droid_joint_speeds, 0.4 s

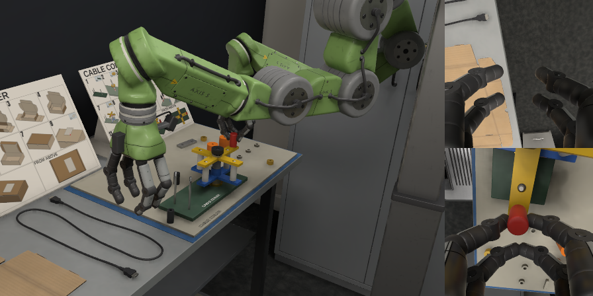R joints -18 -28 62 77 123 144 140, 406 -88 139, 0 0 -100, 100 3 0, 14, tips 18 -15 146, 18 15 146, -18 5 143, -18 -5 143. L joints 55 -6 86 35 116 153 44, 336 565 268, 1 0 -100, -96 28 -1, 35, tips 18 25 147, 18 -25 147, -18 -25 147, -18 25 147. Torso joints 821. Base. Camera -95 1259 737, 34 -85 -41, -91 -40 7

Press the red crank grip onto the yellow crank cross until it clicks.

[0.00, 0.04, -0.07, 0.00, 0.04, -0.06, 0.05, 1.00, 0.000, 0.000, 0.000, 0.000, 0.000, 0.000, 0.000, 0.000, 0.000, 0.000, 0.000, 0.000, 0.00, 0.02, -0.01, 0.00, 0.00, 0.00, 0.01, 0.72, 0.000, 0.000, 0.000, 0.000, 0.000, 0.000, 0.000, 0.000, 0.000, 0.000, 0.000, 0.000, 0.000, 0.000, 0.000, 0.000]
